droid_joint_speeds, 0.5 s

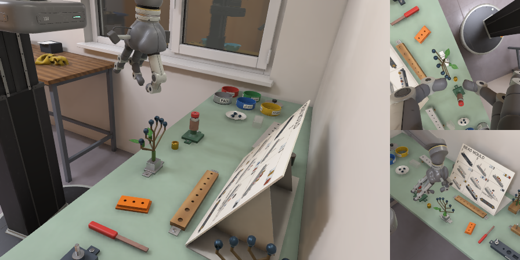R joints -38 42 -52 124 -114 -52 -2, 479 -38 258, -6 4 -100, -82 58 7, 31, tips 0 -29 158, 30 125 157, 0 26 160, -30 125 157. Torso joints 941. Camera 796 -663 494, -22 86 -46, 95 29 9

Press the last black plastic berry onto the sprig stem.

done
